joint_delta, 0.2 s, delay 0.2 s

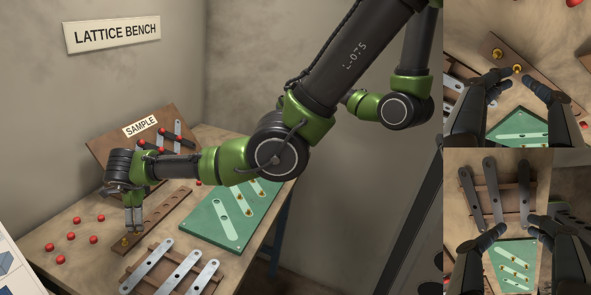R joints 34 -18 111 25 -62 139, 371 -370 119, -1 0 -100, -100 -2 1, 34, tips 0 -26 145, 12 25 146, -12 25 146. L joints 11 18 58 41 -65 98, 584 251 35, 0 -1 -100, 56 -83 1, 14, tips 0 16 145, 12 -15 146, -12 -14 146. Torso joints 816. Base. Camera 119 702 613, 39 -79 -47, -88 -46 5

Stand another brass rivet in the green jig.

R500500500500500500501t500500500i500500500m500500500 L497514448508531475492t500496500i500506500m500504500 B500500500
